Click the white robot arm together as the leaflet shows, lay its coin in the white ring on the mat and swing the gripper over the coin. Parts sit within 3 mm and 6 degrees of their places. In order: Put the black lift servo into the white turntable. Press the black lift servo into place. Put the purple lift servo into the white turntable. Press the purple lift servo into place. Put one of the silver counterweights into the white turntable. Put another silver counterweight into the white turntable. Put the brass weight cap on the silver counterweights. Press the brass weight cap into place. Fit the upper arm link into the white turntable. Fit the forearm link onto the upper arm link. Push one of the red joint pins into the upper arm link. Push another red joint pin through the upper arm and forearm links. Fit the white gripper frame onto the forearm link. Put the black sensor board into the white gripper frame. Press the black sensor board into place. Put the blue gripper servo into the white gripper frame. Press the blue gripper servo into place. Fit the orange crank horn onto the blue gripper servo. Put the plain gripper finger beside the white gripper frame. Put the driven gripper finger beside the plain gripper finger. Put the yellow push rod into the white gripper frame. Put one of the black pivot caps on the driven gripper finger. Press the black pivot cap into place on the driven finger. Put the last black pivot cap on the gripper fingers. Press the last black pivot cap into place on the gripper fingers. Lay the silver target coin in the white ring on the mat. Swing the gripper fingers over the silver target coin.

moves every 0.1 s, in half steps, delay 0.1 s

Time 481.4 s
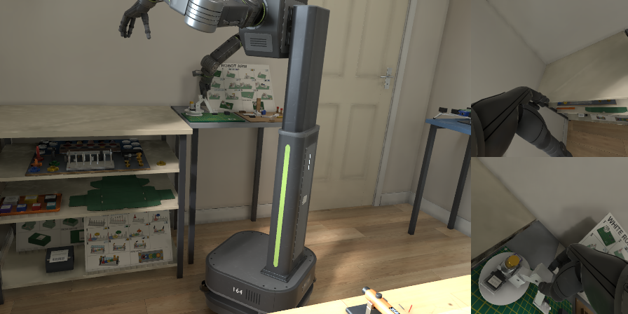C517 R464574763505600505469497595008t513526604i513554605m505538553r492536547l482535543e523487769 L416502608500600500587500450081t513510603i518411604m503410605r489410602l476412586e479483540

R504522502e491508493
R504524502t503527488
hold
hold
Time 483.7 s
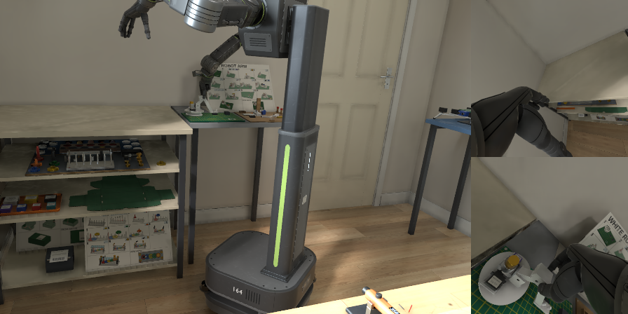C517 R464574763505600505469497595011t513523604i512556605m505538553r492536547l482535543e523487769 L416502609500600500587500450081t513510603i518411604m503410605r489410602l476412586e479483540

Rt500498500i500502500
R502500500t500497500i500502500
Rt500498500
R502496500t500498500m500499504r500498502l500500502
R502490500m500500505r500498505l501498504
R502480500m500500505r500499504l500499503
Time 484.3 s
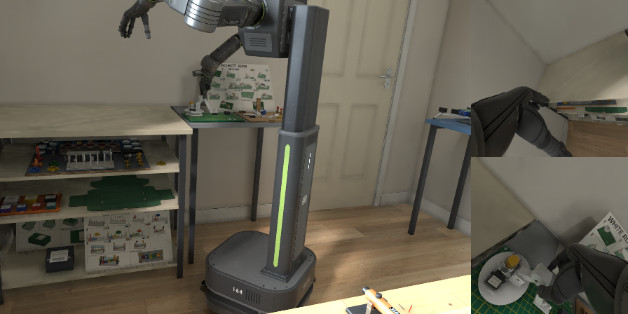C517 R464574763505600505469497595015t513520604i513559605m505537555r492535548l482535544e523487769 L416502609500600500587500450081t513510603i518411604m503410605r489410602l476412586e479483540

R502474500m500500503r500500503l500498504
R504474500r500501504l500499503
R504480500m500500502l501499503
hold
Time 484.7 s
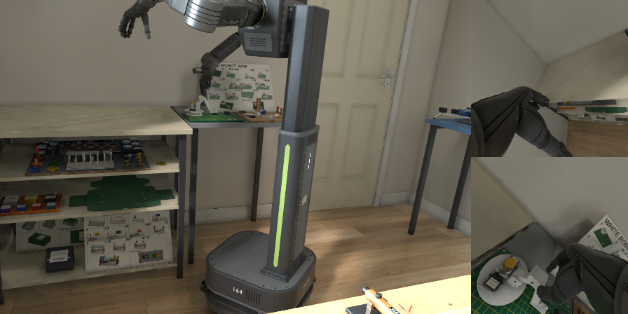C517 R464570763505600505469497595016t513520604i513559605m505537559r492534553l482533549e524485770 L416502609500600500587500450081t513510603i518411604m503410605r489410602l476412586e479483540

Rm500500502r500500501
hold
R502500500r500499501
Rm500500501
R502500500m500500501
Rt500501500i500498500m500499502
R508492503t501505499i501494499m500499501
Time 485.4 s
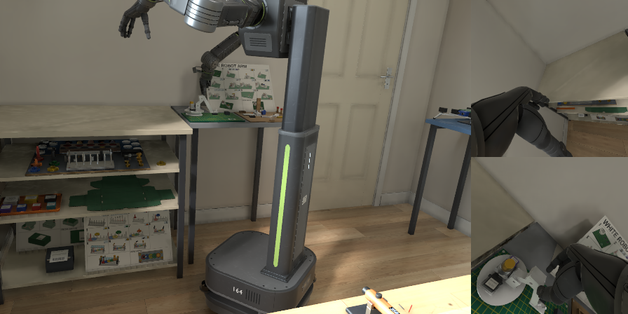C517 R464569763505600505469497595016t513520604i513559605m505537561r492534555l482533550e524484770 L416502609500600500587500450081t513510603i518411604m503410605r489410602l476412586e479483540

R518484504500498500500t500500501i500499500m500500501
R537480512500496502500t500506499i500493498
R560482522498494502500t501516496i502484495m500500498r500500498l500501498
R589486535498492504500t500499500i500501500m499500500r499500500l500500501e589480537
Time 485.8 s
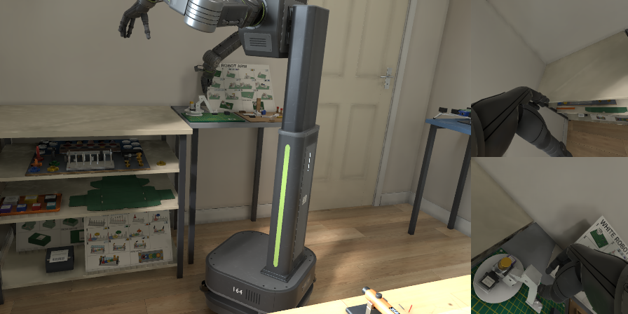C517 R467567764505600505468497595009t513524604i513554604m505537562r492534555l482533550e527483772 L416502609500600500587500450081t513510603i518411604m503410605r489410602l476412586e479483540

R612490545497488506500i499507502l500500501e621474542
R636494553495484508500m500500501r500500501e659480539
R651496557495482510500e700498527
R665498562495480510500t500499500e730506506
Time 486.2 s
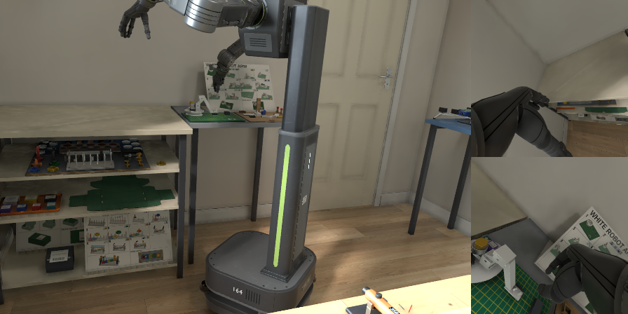C517 R483566771501600503462497592012t513522604i513556605m505537562r492534555l482533550e543480778 L416502609500600500587500450081t513510603i518411604m503410605r489410602l476412586e479483540

R671498565495478510500e739498481
R672498567495476510500
R671498565493474511500
R671500565493474511500
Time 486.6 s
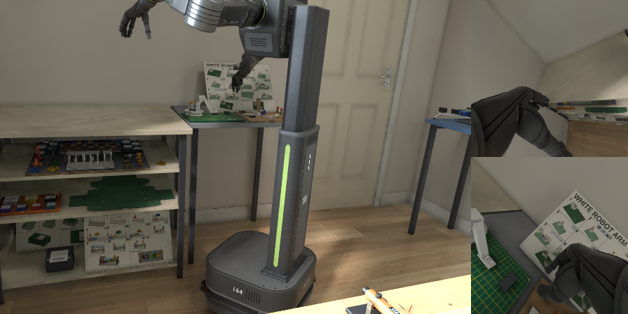C517 R509566781496600500451498587013t513522604i513557605m505537562r492534555l482533550e579480777 L416502609500600500587500450081t513510603i518411604m503410605r489410602l476412586e479483540

R671500565491474511500
R672500567491476511500
R672498567493476511500
R670502569493476511500
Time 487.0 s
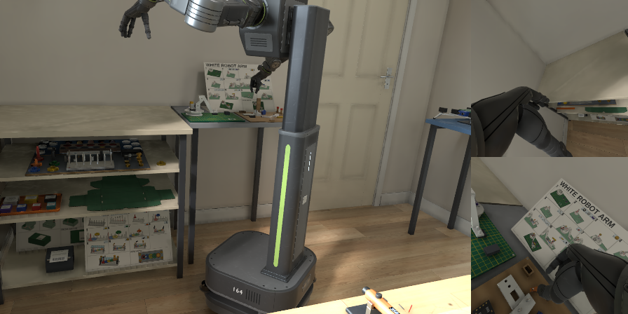C517 R535566791490599493439499579013t513522604i513557605m505537562r492534555l482533550e608477762 L416502609500600500587500450081t513510603i518411604m503410605r489410602l476412586e479482540

R664508568495478510500
R651522565495480510500
R633536557495482508500
R608554544493484505500
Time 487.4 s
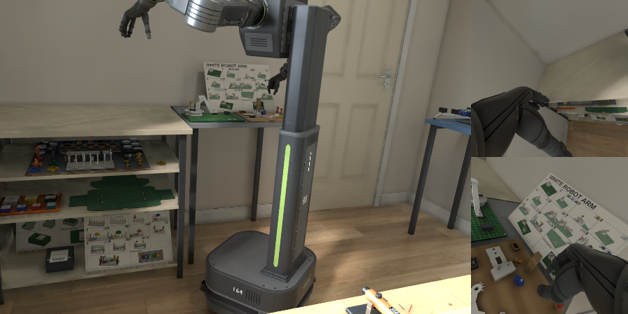C517 R560568801486598489430498572013t513522604i513557605m505537562r492534555l482533550e614468757 L416502609500600500587500450081t513510603i518411604m503410605r489410602l476412586e479482540

R585568532494486503500
R556570519496490504500
R533566513498492502500
R517554508
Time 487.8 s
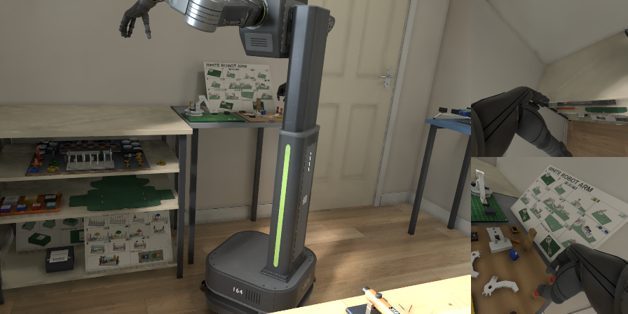C517 R573579806484597484425498567013t513522604i513557605m505537562r492534555l482533550e609472762 L416501609500600500587500450081t513510603i518411604m503410605r489410602l476412586e479482540

R508540503
R504524500
Re483506514
R500504500500500500500
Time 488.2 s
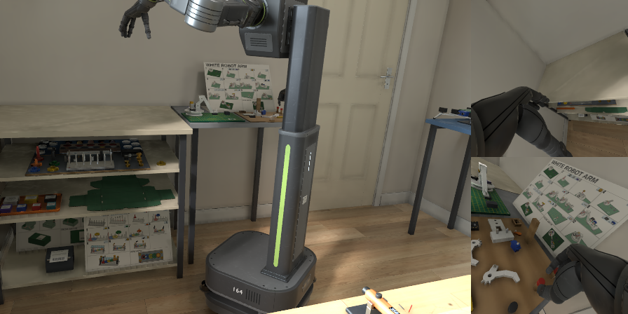C517 R574585806484597484424499565013t513522604i513557605m505537562r492534555l482533550e603478766 L416502609500600500587500450081t513510603i518411604m503410605r489410602l476412586e479482540

hold
hold
hold
hold
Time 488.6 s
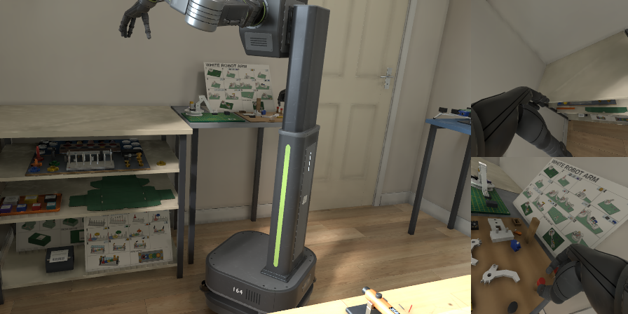C517 R574585806484597484424499565013t513522604i513557605m505537562r492534555l482533550e601478767 L416502609500600500587500450081t513510603i518411604m503410605r489410602l476412586e479482540

R500510498
R500518498
R498526500
R498524500
R498518500502500500500
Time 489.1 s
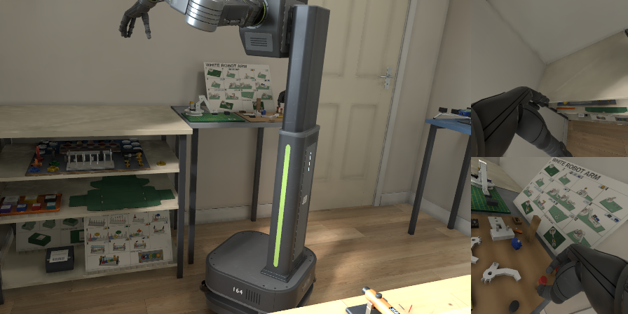C517 R574587806484597484424499565013t513522604i513557605m505537562r492534555l482533550e599480768 L416502609500600500587500450081t513510603i518411604m503410605r489410602l476412586e479482540

hold
hold
hold
hold
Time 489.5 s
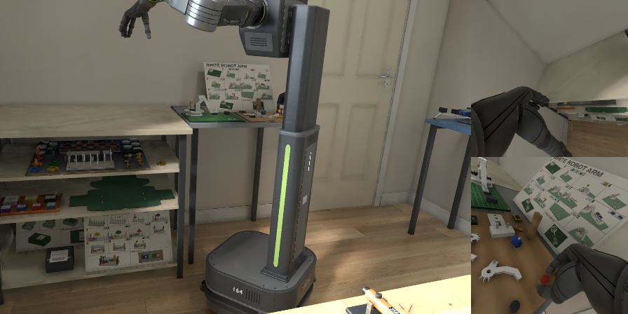C517 R574590807484597484424498565013t513522604i513557605m505537562r492534555l482533550e596481770 L416502609500600500587500450081t513510603i518411604m503410605r489410602l476412586e479482540

hold
Rt500504500i501495500
hold
Ri500495500
Rt500503500i500495500
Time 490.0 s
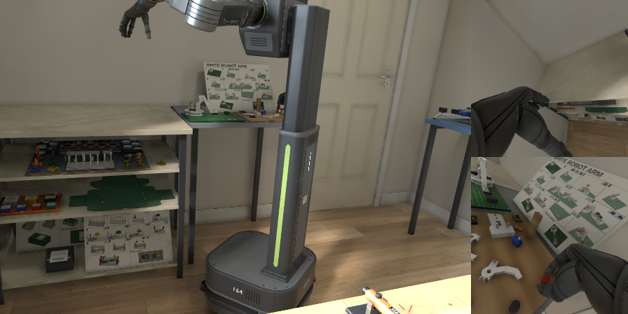C517 R574590806484597484424498565007t513525604i513553606m505536562r492534555l482533550e596481770 L416502609500600500587500450081t513510603i518411604m503410605r489410602l476412586e479482540

Rt499503500i500495500
Rt500503500i501494500
Rt500499500i500498499
Rt500504499i501494498m500500499l500500499
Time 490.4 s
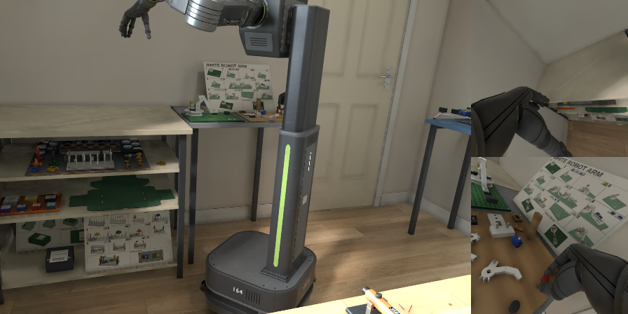C517 R574590807484597484424498565004t513526604i513550606m505536562r492534555l482533550e596481770 L416502609500600500587500450081t513510603i518411604m503410605r489410602l476412586e479482540

Rt501509497i502490496m500500497r500500498l500500498
Rt501511497i502489496l501500498
Rm500500497r500500497l501500498
Rm500500497l501500498
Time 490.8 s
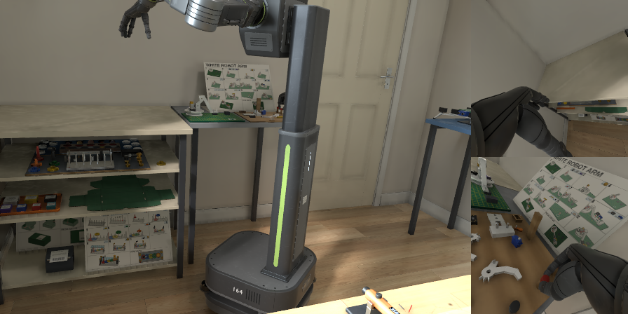C517 R574590807484597484424498565003t513527604i514549605m505537560r492534554l482533548e596481770 L416502609500600500587500450081t513510603i518411604m503410605r489410602l476412586e479482540

Rr500500498l500500498
Rm500500497r500500498l500500498
hold
Rm500500497r500500498l500500498
hold
R502490498m500500498r500500498l500501498
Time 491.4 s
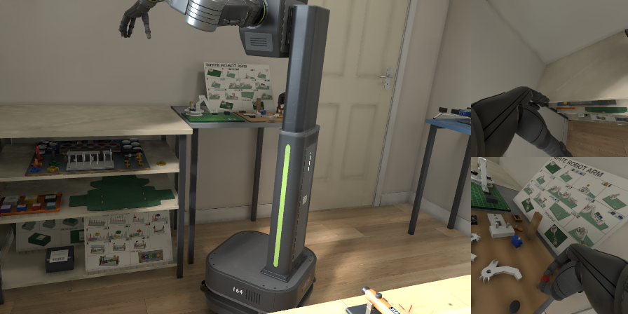C517 R574590807484597484424498565003t513527604i514549605m505537555r492533550l482533545e596481770 L416502609500600500587500450081t513510603i518411604m503410605r489410602l476412586e479482540

R502476496
R501454494500498498500
R497430494t502510497m500501499r499501499l500501499e560446466 Le500500498
R474424481505488490500
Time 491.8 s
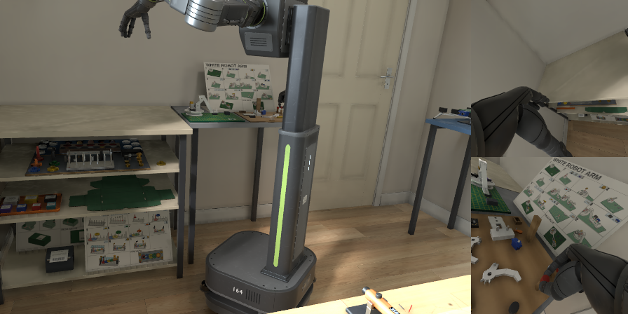C517 R574586806485598484424499565003t512527604i514549605m506537554r492533549l482534544e599479768 L416502609500600500587500450081t513510603i518411604m503410605r489410602l476412586e479482540

R433430463510474481500
R400448450517462471500
R385466445521458468500r500501499l500501500
R385478445523458468500
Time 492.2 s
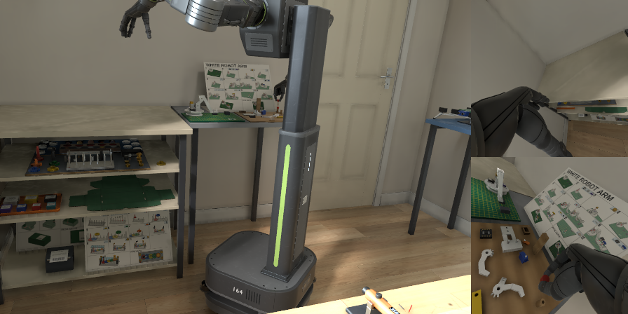C517 R565576801497599488417504555003t513527604i514549605m506538553r491534548l482535543e607470763 L416501609500600500587500450081t513510603i518411604m503410605r489410602l476412586e479482540

R381488442527454468500
R376494436531450467500
R372498430535448467500
R373502424537448467500
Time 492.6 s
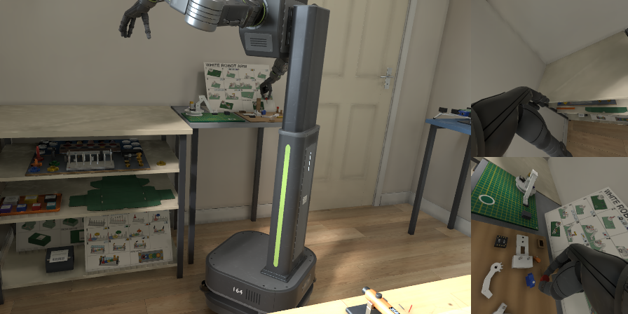C517 R547575793516599505407514534003t513527604i514549605m506538553r491535547l482535543e600465767 L416502609500600500587500450081t513510603i518411604m503410605r489410602l476412586e479482540

R377502422541448468500
R379500424545448470500
R380500426551450475500
R380500426554450479500
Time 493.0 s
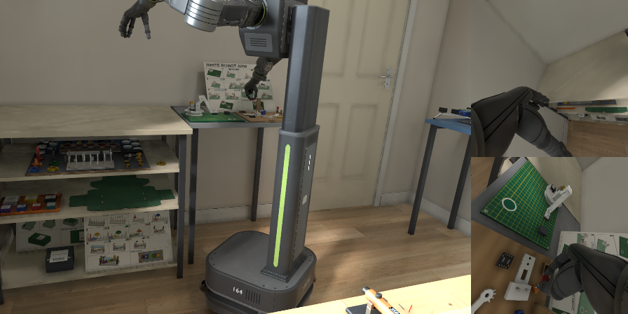C517 R527575782528591532404525512003t513527604i514549605m506538553r491535547l482535543e594477771 L416502609500600500587500450081t513510603i518411604m503410605r489410602l476412586e479482540

R380500426556452485500
R379500424559452490500
R375502424561454496500
R371502421560454504500
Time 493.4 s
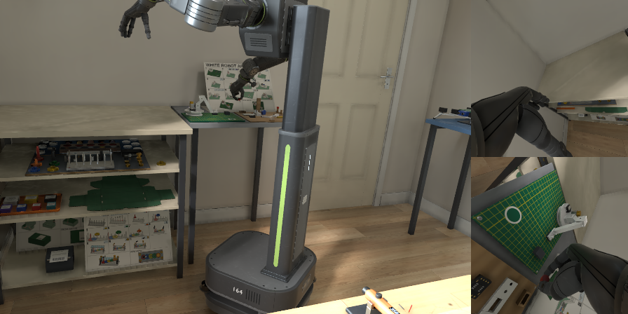C517 R508575772522574564406533495003t513527604i514549605m506538553r491535547l482535543e586501770 L416502609500600500587500450081t513510603i518411604m503410605r489410602l476412586e479482540

R365504419559456510500
R362506414559456518500
R361512416554458523500
R367520419550460525500
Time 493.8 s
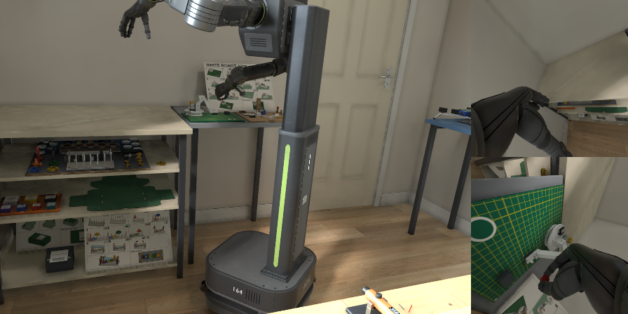C517 R486575761502550586407532483003t513527604i514549605m506538553r491535547l482535543e573522761 L416502609500600500587500450081t513510603i518411604m503410605r489410602l476412586e479482540

R380530428540464526500
R397540438532470523500
R422550452522476520500
R447556467516480518500
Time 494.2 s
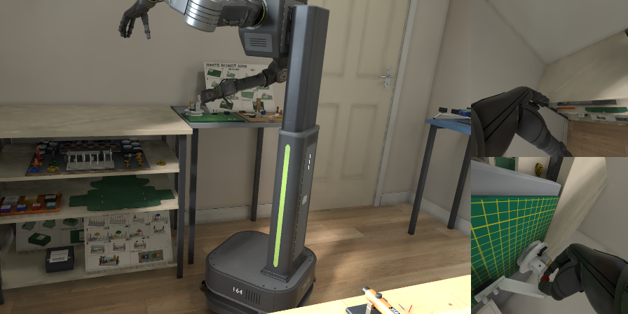C517 R467579750481529594407525474003t513527604i514549605m506538553r491535547l482535543e560534751 L416502609500600500587500450081t513510603i518411604m503410605r489410602l476412586e479482540

R471548487
R485532505
R495516512
R499508510500498502500
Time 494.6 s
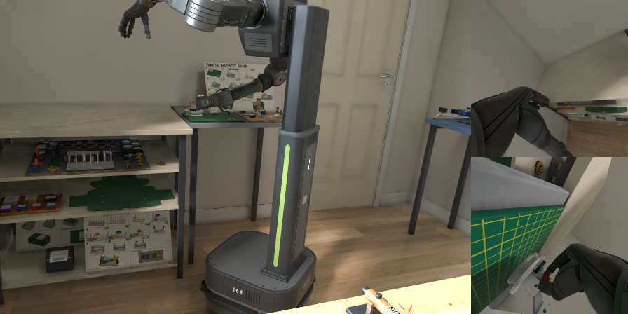C517 R461585748474522594407521469003t513527604i514549605m506538553r491535547l482535543e555538745 L416502609500600500587500450081t513510603i518411604m503410605r489410602l476412586e479482540

hold
R502502502
hold
hold
hold
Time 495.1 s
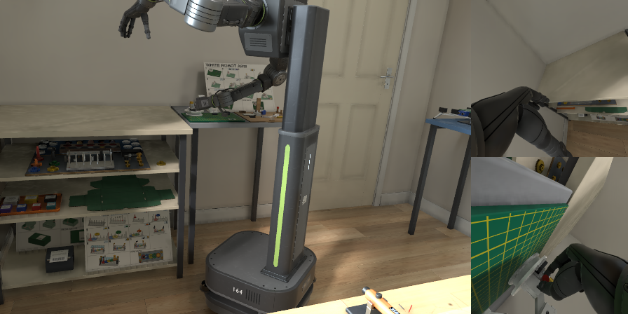C517 R461586749473522594407520468003t513527604i514549605m506538553r491535547l482535543e554538746 L416502609500600500587500450081t513510603i518411604m503410605r489410602l476412586e479482540

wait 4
R502498502
R500498504502498500500
R499498506
R499500506
hold
R500500504
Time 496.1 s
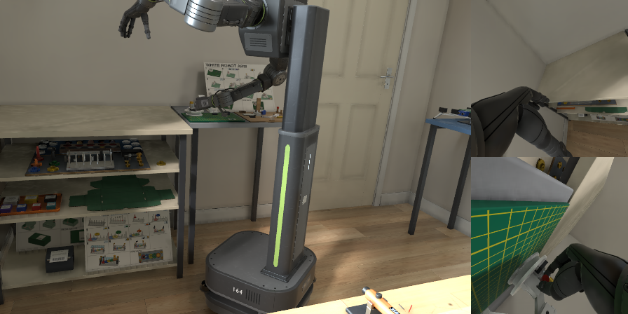C517 R460586749472522594408521468003t513527604i514549605m506538553r491535547l482535543e554538746 L416502609500600500587500450081t513510603i518411604m503410605r489410602l476412586e479482540

R502498504
R502498504500500502500
R501498506
hold
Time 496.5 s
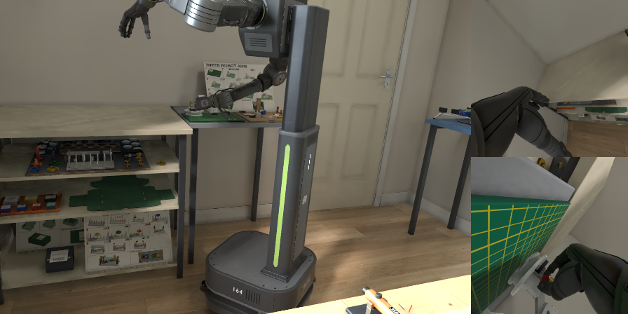C517 R460586750472521594408521468003t513527604i514549605m506538553r491535547l482535543e554538746 L416502609500600500587500450081t513510603i518411604m503410605r489410602l476412586e479482540

R499500506
R499500510
R497500512
R497498514
